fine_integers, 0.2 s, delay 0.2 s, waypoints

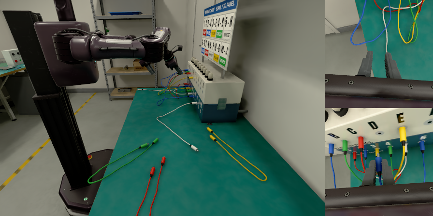R 637 10 184, 62 6 -78, -29 -91 -30, 11. L 520 257 138, 45 -35 -82, -62 -79 0, 23. Base. Camera 189 -916 449, 29 84 -46, 94 -34 -2
63742,957,18426,-27375,5602,-9264,1104,51961,25658,13830,26673,-9210,8437,2349,0,0,0

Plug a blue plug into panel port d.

67133,-250,17026,-27286,5991,-9322,49,51943,25593,13879,26731,-9118,8433,2349,-19,26,1
